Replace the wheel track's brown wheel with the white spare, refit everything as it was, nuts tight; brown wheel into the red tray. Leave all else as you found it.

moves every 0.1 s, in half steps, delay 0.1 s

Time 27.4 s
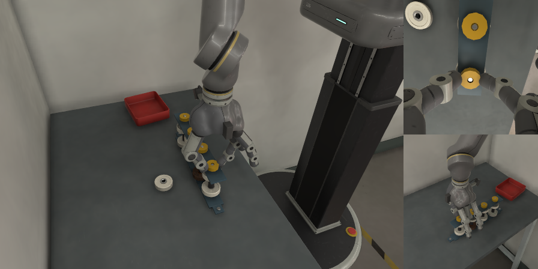C539 R508622380500600500584500555023t500476675i530594676m500521677r470595676e518470431

R500500500500412500500
R500498500500434500500e485514526
R500498500500460500500
R502500501
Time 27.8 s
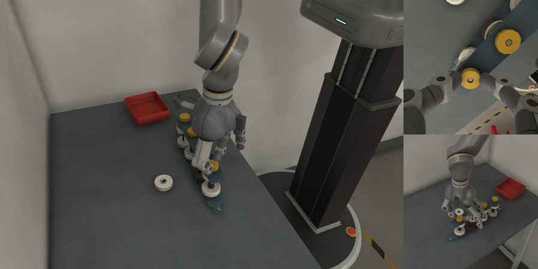C539 R508622380500600500547500588023t500476675i530594676m500521677r470595676e515473436

hold
hold
R500498500t500507498m500490497
R500496500t500502499m500497499
Rt500499500m500501500
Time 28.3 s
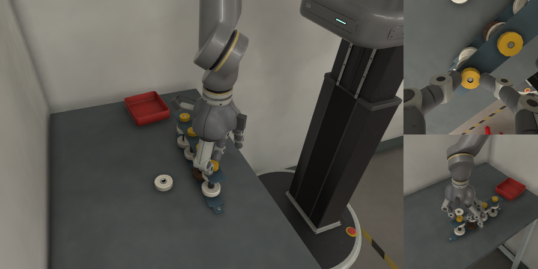C539 R508622380500600500545500589024t500475676i530594676m500522678r470595676e515473437

R502498501500504500500t500498500m500502500
R502498501500522500500t500497500m500503500
R500500500500546500500t500496500m500504500
R500500500500574500500t500496500i500502499r500502499e520480467
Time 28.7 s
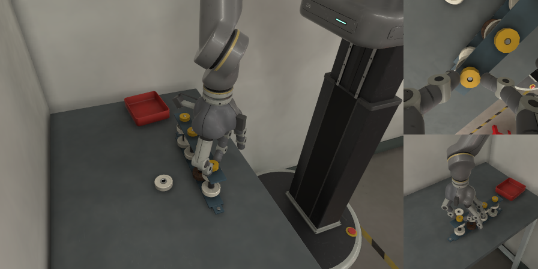C539 R508622380500600500560500580030t500472676i530594676m500525678r470595676e515472436

R500500500500594500500t500498500i500507497m500503500r500507497
R501498498500600500500t500499500i500513494r500513493
R500500500500602500500t500499500i500516491m500502500r500517490
R497500501500604500500i500516490r500516490
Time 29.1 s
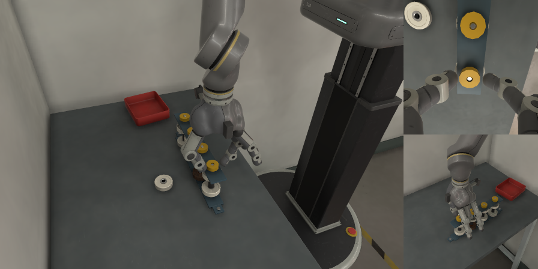C539 R508622380500600500599500517035t500470676i530606671m500528678r470606671e520468429

R500500500500606500500i500515489r500515489
R501500498500606500500i500513490r500512491
R501500498500606500500r500509493e527486463
R500500500500606500500i500505496
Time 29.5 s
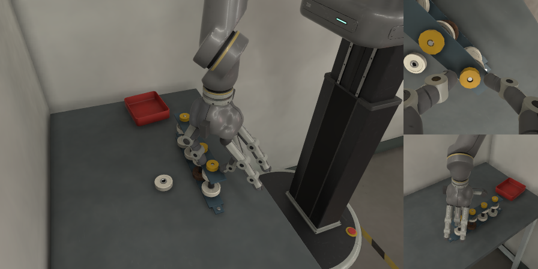C539 R508622379500600500579500439037t500469676i530622659m500529678r470623659e525465422

R500500500500608500500i500503498
R499498502500608500500
R497498501500606500500
R500500500500606500500
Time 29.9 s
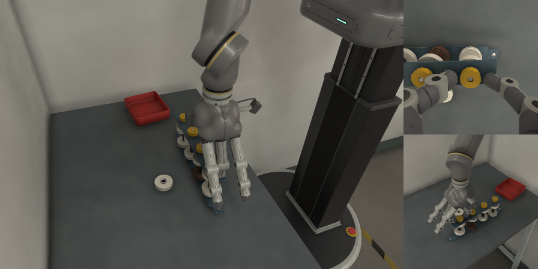C539 R508622379500600500518500402037t500469676i530625657m500529678r470624657e529464417

R500500500500606500500
R500500500500606500500
R500500500500606500500
R500500500500606500500
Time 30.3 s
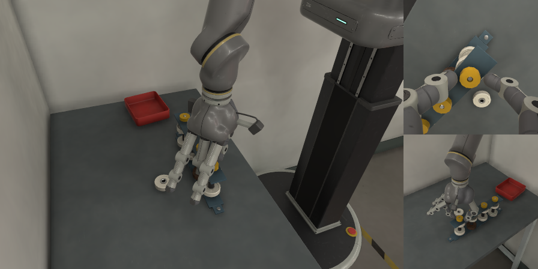C539 R508622379500600500432500427037t500469676i530625657m500529678r470624657e536463408

R499500502500606500500
R499500502500604500500
R502500501500606500500
R502500501500606500500
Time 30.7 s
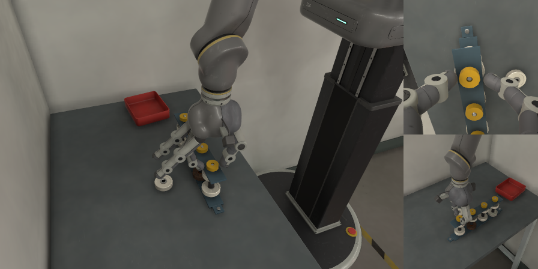C539 R508622380500600500400500501037t500469676i530625657m500529678r470624657e542463402

R502500501500606500500
R502500501500606500500
R502500501500606500500
R500502500500606500500
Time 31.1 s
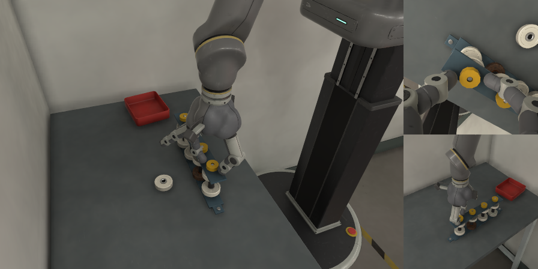C539 R508622380500600500426500568037t500469676i530625657m500529678r470624657e547464397

R500500500500606500500
R500500500500606500500
R502500501502606501500
R502500501502606501500
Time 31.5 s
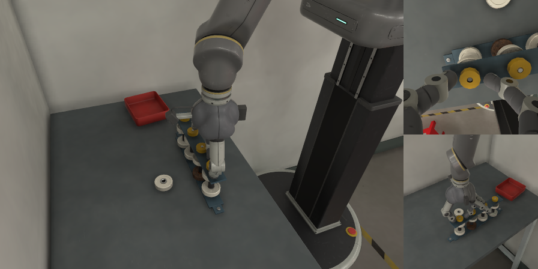C539 R508622380500600500511500599037t500469676i530625657m500529678r470624657e557467387

R501500498500606500500
R500502500500606500500
R500500500500604500500
R501500498500586500500
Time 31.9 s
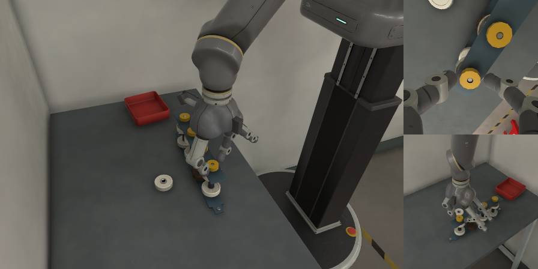C539 R508622380500600499580500560037t500469676i530625657m500529678r470624657e566473379

R502500501502564501500
R500500500502536501500
R500500500500512500500
hold
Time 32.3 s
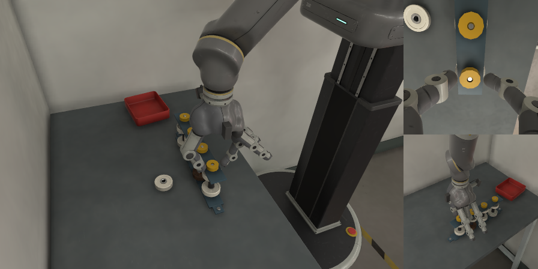C539 R509622380500600500595500531037t500469676i530625657m500529678r470624657e570476376

R499500502
Rt500502500m500498500
Rt500505500m500495500
hold
Rt500505500m500496500
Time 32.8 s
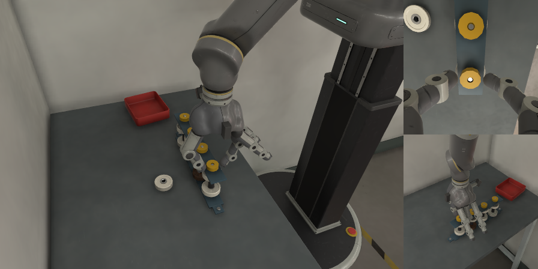C539 R508622380500600500595500532032t500471676i530625657m500526678r470624657e570476376

Rt500505500m500495500
Rt500501500m500498500
Rt500504499i500497503m500493498r500498501
Rt500508497i500493506m500487495r500494505
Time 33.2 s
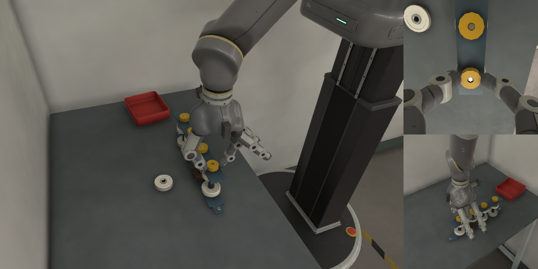C539 R508622380500600500595500532026t500474676i530625657m500523678r470624657e570476376

Rt500511496i500493506m500484494r500492506
R502500501500482500500i500492506r500492506
R502500501500458500500t500512496i500492506m500484494r500492506
R501500503500430500500i500492506r500492505
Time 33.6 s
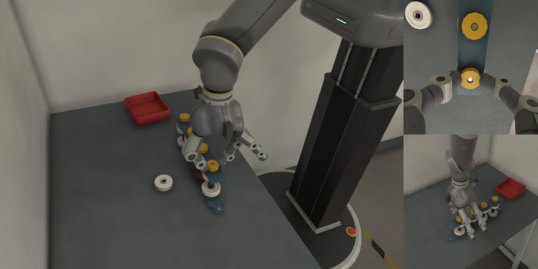C539 R508623380500600500589500546023t500475675i530615665m500521677r470615665e568474377

R501498503500404500500i500492505r500492505
R499498502500394500500i500492505r500492505
R499500502500394500500i500492505r500492505
R499498502500394500500i500492505r500492505
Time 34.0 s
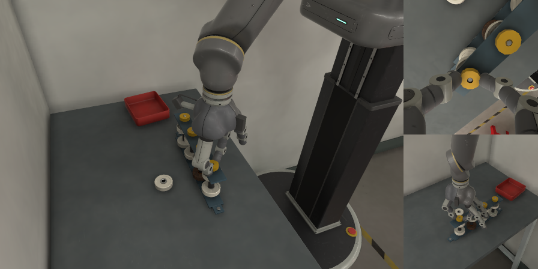C539 R508623380500600500531500595023t500475675i530606671m500521677r470605671e559469384

R499498502500392500500r500492504
R499500502500392500500i500496502r500492504
R499498502500394500500
R500498500500394500500
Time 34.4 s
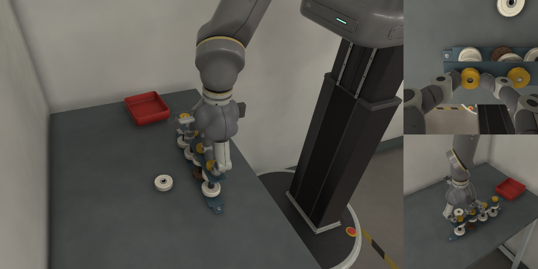C539 R508622380500600500450500587023t500475675i530599675m500521677r470597675e551465392

R499500502500394500500i500498500r500498501
R499498502500394500500
R500498500501394498500i500497501
R500500500501394498500i500497501
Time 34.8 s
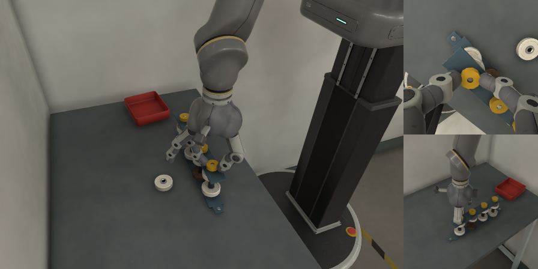C539 R508622380500600500405500532023t500475675i530597675m500521677r470595676e546463398

R500498500500394500500
R500498500500394500500
R500500500500394500500
R500498500500392500500
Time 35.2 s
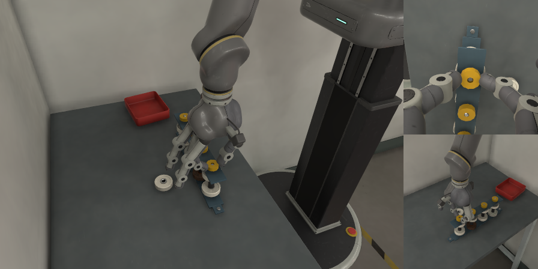C539 R508622380500600500418500443023t500476675i530595676m500521677r470595676e538463406

R500498500500392500500
R500500500500394500500
R500498500500394500500
R500498500500394500500
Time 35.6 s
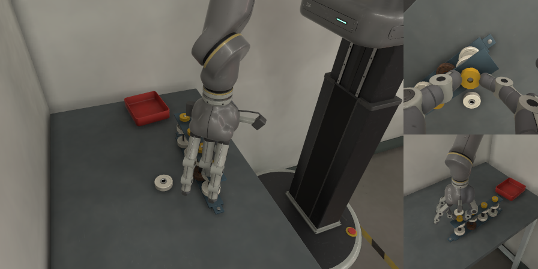C539 R508622379499600500487500401023t500476675i530595676m500521677r470595676e533463412

R502500501500394500500
R502498501500392500500
R502498501501394498500
R502500501500394500500
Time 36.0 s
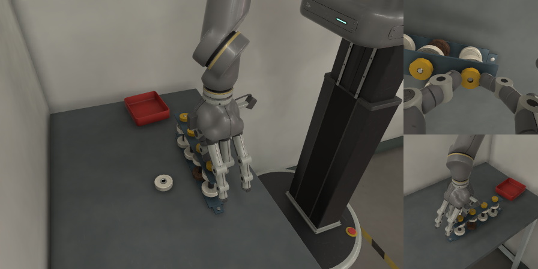C539 R508622380500600500565500424023t500476675i530595676m500521677r470595676e527465420

R502498501500394500500
R502498501500392500500
R502500501500392500500
R501498503500396500500
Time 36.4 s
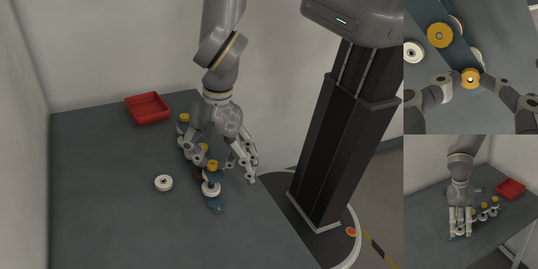C539 R508622380500600500599500486023t500476675i530595676m500521677r470595676e523466425

R501498503500398500500
R500500500500398500500
R502502501500398500500e478520533
R499500502500410500500e477522538
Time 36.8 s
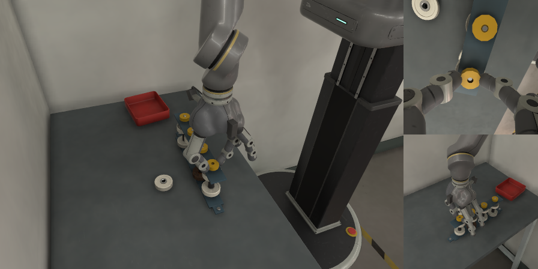C539 R508622380500600500573500569023t500476675i530595676m500521677r470595676e517471434

R499500502500432500500
R499498502500458500500
R502494501
R502494501500498500500
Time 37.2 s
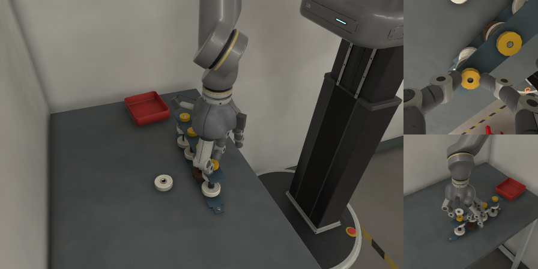C539 R508622380500600500544500590023t500476675i530595676m500521677r470595676e515472437

hold
hold
R500484500
R499466502500502500500
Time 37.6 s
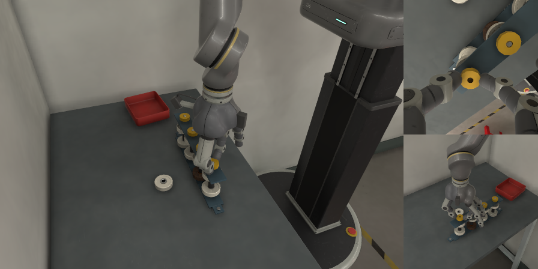C539 R508620380500600500545500590023t500476675i530595676m500521677r470595676e516471438

R493452500500516500500
R482450498500534500500
R466464494500560500500
R454486493500584500500
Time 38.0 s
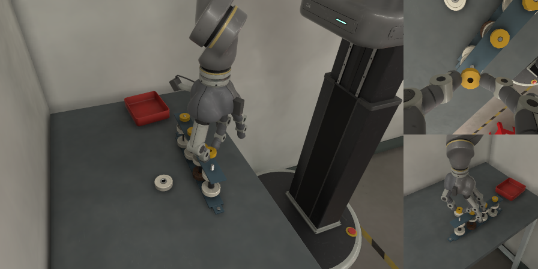C539 R504610380500600500567500574023t500476675i530595676m500521677r470595676e519465441

R448504491500596500500e494512491
R447516493500598500500
R447520493500598500500
R448522491500598500500
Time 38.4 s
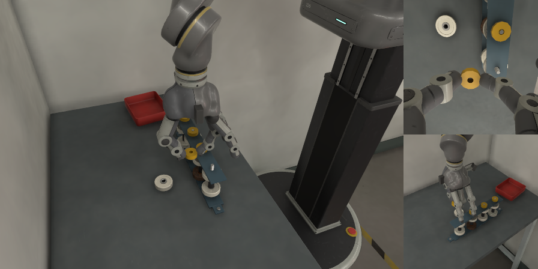C539 R493613378500600500600500508023t500476675i530595676m500521677r470595676e517469437

R448522491499598502500
R447524493499598502500
R447524493500598500500
R447524493500598500500
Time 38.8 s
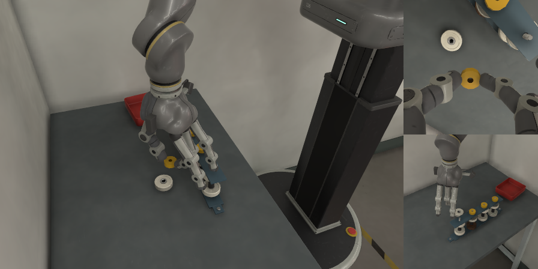C539 R481618376501600500578499437023t500476675i530595676m500521677r470595676e515475431

R448524491499598502500
R448528491501598503500
R447542493502596501500
R451560494500592500500
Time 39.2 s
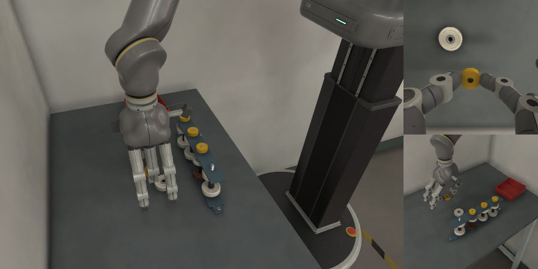C539 R469625374500600500513500401023t500476675i530595676m500521677r470595676e514484423

R462576496499574502500
R473582497499550502500
R487570498499526502500
R496552499
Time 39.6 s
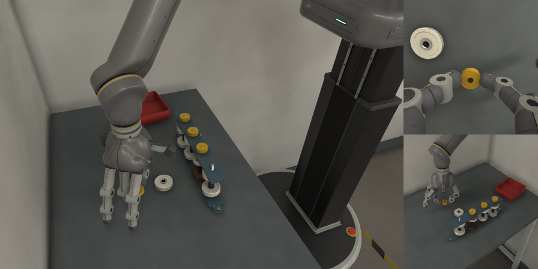C539 R462642373501600500471501404023t500476675i530595676m500521677r470595676e512500418

R500532500
R502520501
R502510501
hold
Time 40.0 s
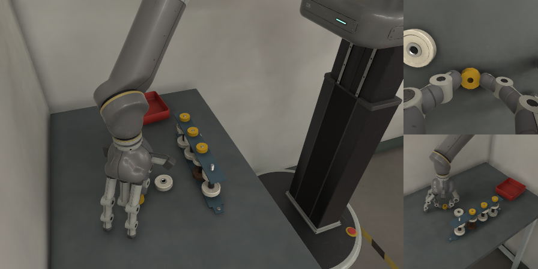C539 R462647373500600500471500404023t500476675i530595676m500521677r470595676e511504417

hold
R500500500t500506499m500492498
Rt500499500m500499500
R500498500t500498500m500501500
Rt500497500m500502500
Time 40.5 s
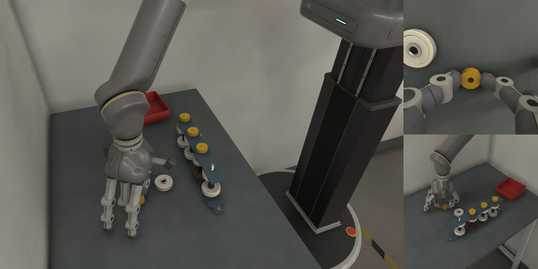C539 R463647373500600500471500404025t500475676i530595676m500523678r470595676e511504417

R500498500t500496500m500503500
R500494500500502500500t500495500i500509496m500506500r500508496
R500482500500504500500i500519490r500517491
R503468502500508500500t500497500i500520489r500517491
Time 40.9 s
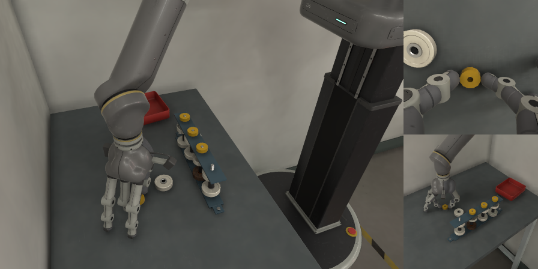C539 R463646373500600500470500405033t500471676i530599674m500527678r470598675e511502417

R516456508500532500500i500518488r500516490
R529450517500560500500t500499500i500513490r500513490
R539452524500582500500i500509492r500510492
R547458527501594498500r500508493
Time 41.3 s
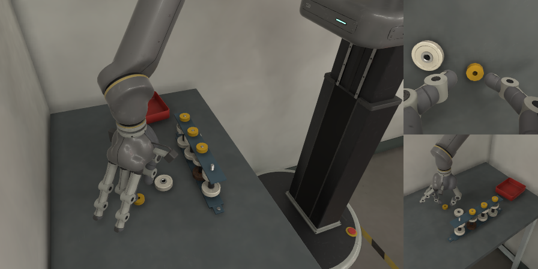C539 R467636376499600500441499419038t500469676i530620661m500529678r470618663e516488416

R549464528499598497500i500503497
R549466528500600500500
R548468530501600498500
R549470528501600498500r500501499
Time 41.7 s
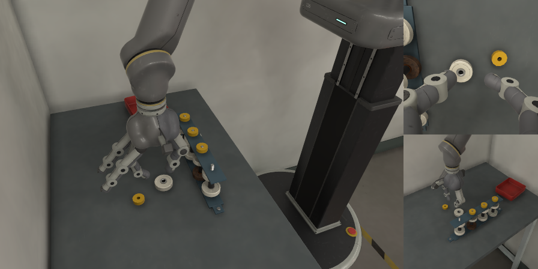C539 R478628382499600499402499483038t500468676i530624657m500529678r470624658e525475412

R547470527501598498500
R547468527501598498500
R547470527500598500500
R549472528500598500500
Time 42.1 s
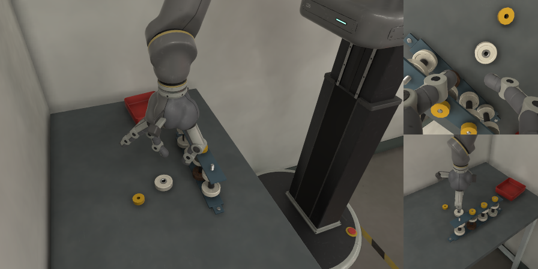C539 R488621388500600500417500556038t500468676i530624657m500529678r470625657e535465407

R548474530501598498500
R547478527501596498500e538472487
R540492522500584500500e527482489
R531508518500566500500e517498485
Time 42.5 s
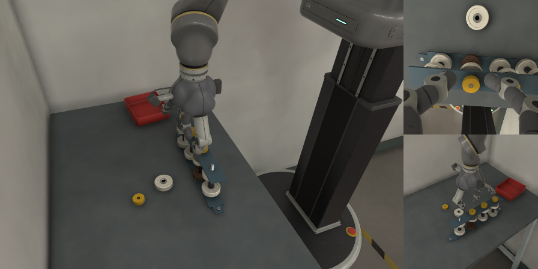C539 R499616394499600500478500598038t500468676i530624657m500529678r470625657e543459405

R518524512501540498500
R507534504501514498500
R502532501500502500500
R500522500
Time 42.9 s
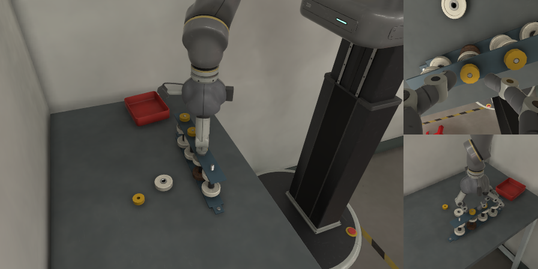C539 R502622396500600500504500600038t500468676i530624657m500529678r470625657e542463402

R500508500
hold
R500504500
hold
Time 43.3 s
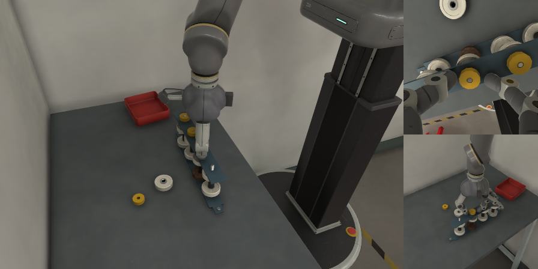C539 R502623396499600500503500600038t500469676i530624657m500529678r470625657e541463402

Rt500503500m500497500
Rt500511500m500489500
Rt500512497i500497503m500482495r500497503
Rt500524491i500494505m500465485r500493506
Rt500532484i500493506m500454473r500493506
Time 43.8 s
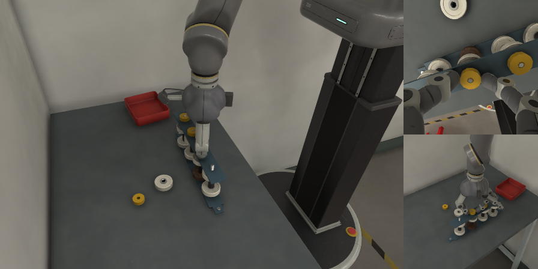C539 R502623396499600500503500600024t500475675i530623658m500522677r470624658e541463403

Rt500531486i500492506m500456475r500492506
R501502503501498498500i500492506m500456475r500492506
R501500503501488498500i500492506r500492506
R501500503500478500500i500492505r500492505
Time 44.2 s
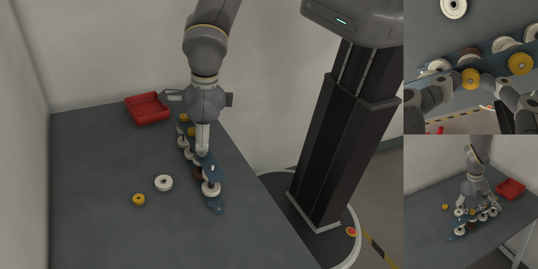C539 R502623396500600500502500600021t500477674i530614665m500520676r470614665e540463403

R499500502500470500500i500492505r500492505
R499500502502464501500i500492505r500492505
R499502502502458501500i500492505r500492505
R499502502500456500500t500530486i500492505r500492505
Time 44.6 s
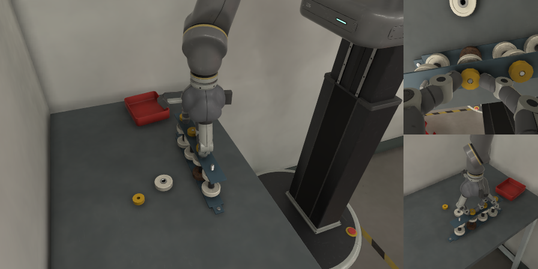C539 R502623396500600500479500598021t500477674i530605671m500520676r470605671e539463405

R499502502500454500500i500492504r500494503
R499502502500448500500
R499502502500444500500
R499502502500442500500i500497501r500498501
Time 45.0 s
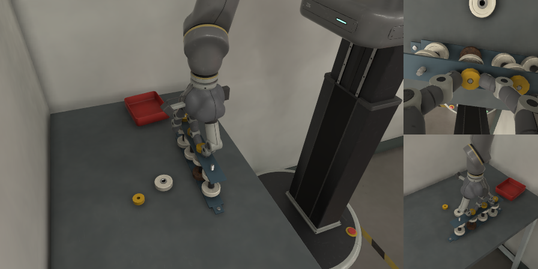C539 R502623396500600499445500584021t500477674i530597675m500520676r470597675e536462409

R499500502502444501500
R499500502502452501500
R499502502500470500500
hold
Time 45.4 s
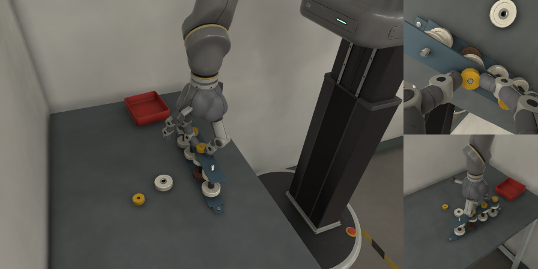C539 R502623396500600500418500558021t500477674i530594676m500520676r470596676e534462411

hold
R499498502502478501500t500528488m500459478r500499500
R499496502502452501500t500523491i500499500m500466484
R499496502500428500500t500519493m500472488r500499500
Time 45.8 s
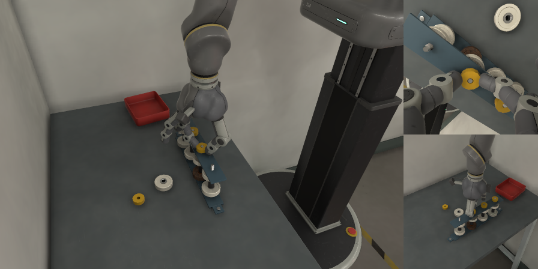C539 R502623396500600500411500546021t500476674i530594676m500520676r470595676e534462412

R499496502500408500500t500516494m500476490r500499500
R499496502500400500500t500514495i500501500m500478491
R499498502500398500500t500513496m500480493
R500498500500398500500t500512496m500482493
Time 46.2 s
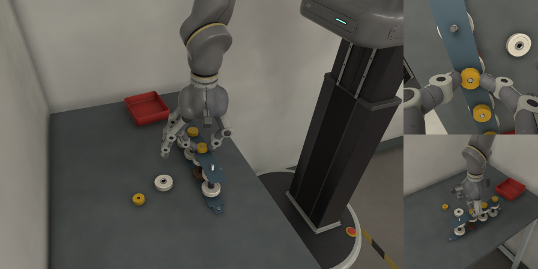C539 R502623396500600500402500478022t500476675i530594676m500521677r470594677e530462418

R500496500500398500500
R500498500500398500500t500511497m500483494r500501500
R500498500500400500500m500484494
R500498500500400500500t500510497
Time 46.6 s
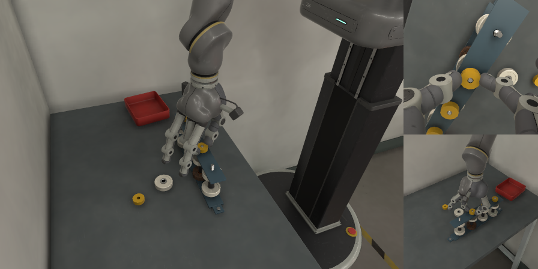C539 R502623396500600500447500415023t500476675i530595676m500521677r470594676e526462425

R500498500500400500500
R500498500500400500500
R500498500500400500500m500485494
R500498500500400500500
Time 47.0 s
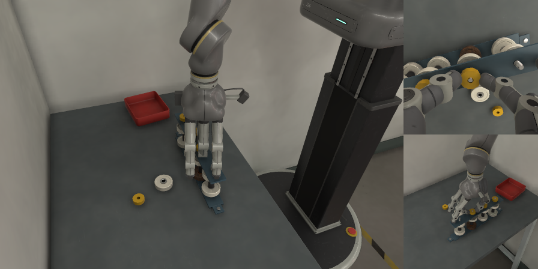C539 R502623396500600500513500401023t500476675i530595676m500521677r470595676e523463430

R502498501500398500500
R502498501500398500500
R502498501500400500500
R502498501500400500500
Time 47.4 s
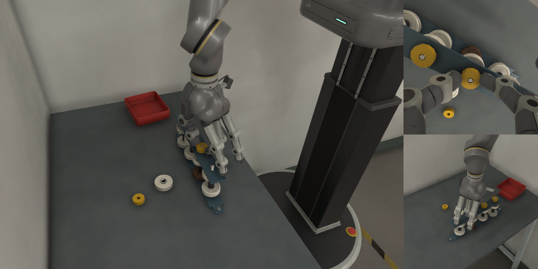C539 R502623396500600500585500447023t500476675i530595676m500521677r470595676e518466439

R502498501500400500500
R501498503500400500500
R501498503500400500500
R502498501500400500500
